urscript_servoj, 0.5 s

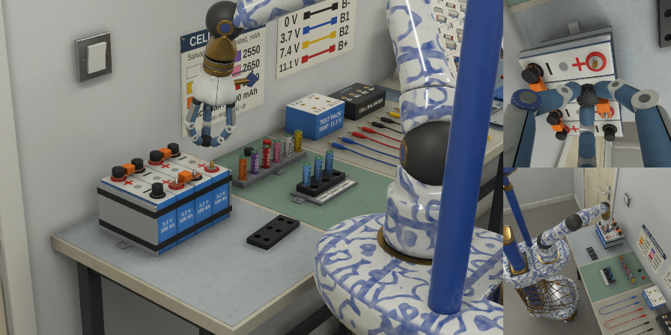R joints 47 39 70 105 -48 57 -96, 541 30 191, 18 1 -98, -72 68 -13, 18, tips 0 -16 146, 15 9 146, -16 9 146. Torso joints 580. Base. Camera -502 1179 853, 57 -70 -43, -77 -63 2
servoj([0.8191, 0.6778, 1.2233, 1.8326, -0.8295, 1.0031, -1.6808])
rq_move(222)
set_thumb([0.000, -0.016, 0.146])
set_index([0.015, 0.009, 0.146])
set_middle([-0.016, 0.009, 0.146])
set_torso([0.580])
set_base([0.000, 0.000, 0.0000])

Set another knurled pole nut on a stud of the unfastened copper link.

servoj([0.5033, 0.8527, 1.1757, 1.6137, -0.8299, 1.2418, -1.7845])
rq_move(248)
set_thumb([0.000, -0.003, 0.140])
set_index([-0.001, -0.001, 0.138])
set_middle([0.000, 0.001, 0.138])
